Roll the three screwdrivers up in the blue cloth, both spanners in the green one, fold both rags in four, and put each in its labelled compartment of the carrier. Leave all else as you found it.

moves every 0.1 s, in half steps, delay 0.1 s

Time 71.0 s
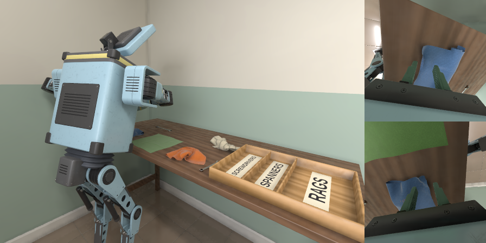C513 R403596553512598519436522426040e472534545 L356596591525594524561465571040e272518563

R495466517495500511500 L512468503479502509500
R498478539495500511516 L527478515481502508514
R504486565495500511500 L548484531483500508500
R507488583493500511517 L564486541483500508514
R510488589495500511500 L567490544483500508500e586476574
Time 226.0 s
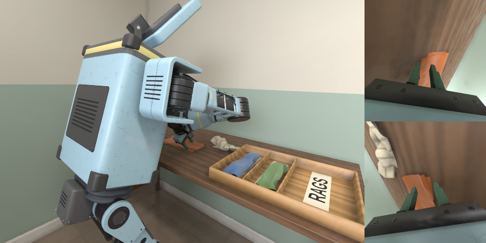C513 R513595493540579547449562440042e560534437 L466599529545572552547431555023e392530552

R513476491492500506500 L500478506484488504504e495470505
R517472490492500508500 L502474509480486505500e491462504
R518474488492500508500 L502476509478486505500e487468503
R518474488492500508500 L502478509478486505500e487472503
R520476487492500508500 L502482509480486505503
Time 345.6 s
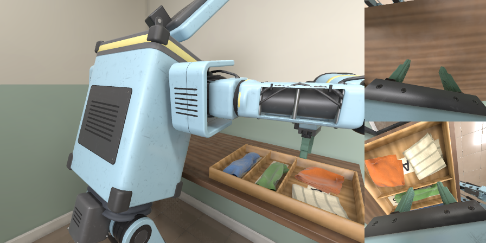C513 R607564394500600500429500429059e586514319 L473555527501600500451500587074e397517530

R457458555 L497492495
R458462551499498502507 L497492495500500500505
R461464548 L497492497
R463466546500498500506e521476545 L497492497500500500504
R466468543500496500500 L497494495
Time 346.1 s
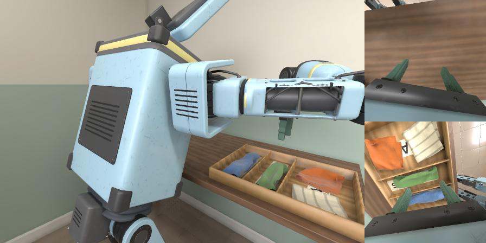C513 R596553408500600500430500428078e593510331 L472553526500600500451500587087e396516530

R469470539502496501506 L497494497500500500505
R472474534 L499494498
R475476531500498500507 L499494498500500500504
R478478529 L499496498
R478480527500498500506 L499496498500500500505
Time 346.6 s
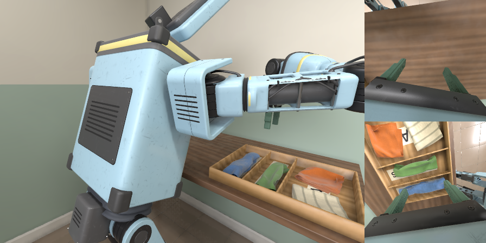C513 R588545418500600500433500426091e597505342 L471551525501600500451500587096e396516530

R482482522 L499496498
R485486519500498500507 L499498498500500500505
R488490513 L498498499
R491492510499498502506 L498498499499500502504
R494494509
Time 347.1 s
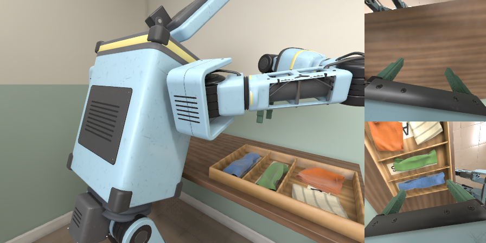C513 R583541423500600500434500425110e599502350 L471551524500600500451500587110e396515530

R497496505500498500500 L500500500500500500500
hold
hold
hold
hold
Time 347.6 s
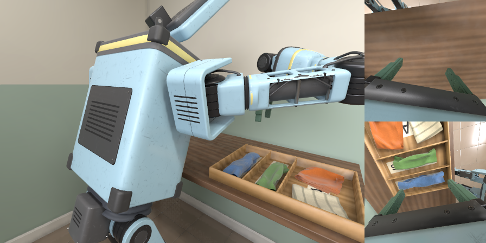C513 R583540424500600500434500424110e599502351 L471550524500600500451500587110e396515530

hold
hold
hold
hold
hold
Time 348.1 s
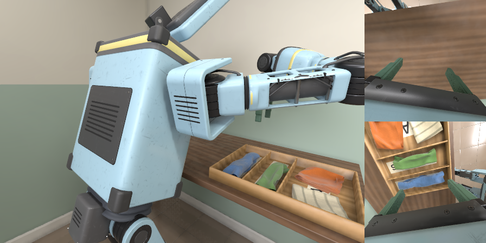C513 R583540424500600500434500424110e599502351 L471550524500600500451500587110e396515530

done
